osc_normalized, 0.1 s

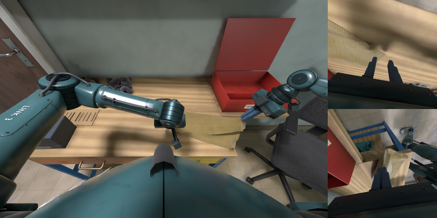R 417 -358 879, -1 42 -91, -100 -2 1, 2. L 398 -21 847, 42 1 -91, -1 100 0, 32. Base. Head 0 49. Camera 108 0 1287, 66 0 -75, 0 -100 0

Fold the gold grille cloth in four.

[0.000, 0.000, 0.000, 0.000, 0.000, 0.000, 1.00, -0.012, -0.086, -0.033, 0.000, 0.000, 0.000, 0.43, 0.000, 0.000, 0.000, 0.000, 0.000]
